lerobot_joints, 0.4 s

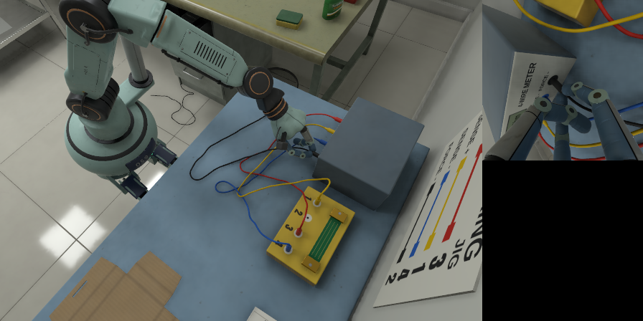R joints -25 13 102 123 -19 74, 600 213 48, 67 9 -74, -75 8 -66, 15, tips 0 28 102, 9 2 145, -8 3 146. Torso joints 55. Base. Camera 723 -209 744, -33 37 -87, 81 58 -6
{"j1.pos": -25.0, "j2.pos": 13.2, "j3.pos": 102.0, "j4.pos": 123.2, "j5.pos": -18.7, "j6.pos": 74.1, "grip.pos": 10, "thumb_x.pos": 0.0, "thumb_y.pos": 28.2, "thumb_z.pos": 102.4, "index_x.pos": 8.6, "index_y.pos": 2.4, "index_z.pos": 145.3, "middle_x.pos": -8.4, "middle_y.pos": 3.2, "middle_z.pos": 146.4, "t1.pos": 54.5, "forward.pos": 0.0, "left.pos": 0.0, "turn_left.pos": 0.0}

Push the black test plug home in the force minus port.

{"j1.pos": -24.9, "j2.pos": 13.7, "j3.pos": 101.4, "j4.pos": 122.8, "j5.pos": -18.4, "j6.pos": 74.4, "grip.pos": 23, "thumb_x.pos": 0.0, "thumb_y.pos": 28.0, "thumb_z.pos": 100.6, "index_x.pos": 20.7, "index_y.pos": 9.3, "index_z.pos": 143.9, "middle_x.pos": -19.4, "middle_y.pos": 9.9, "middle_z.pos": 145.4, "t1.pos": 54.5, "forward.pos": 0.3, "left.pos": 0.0, "turn_left.pos": 0.0}
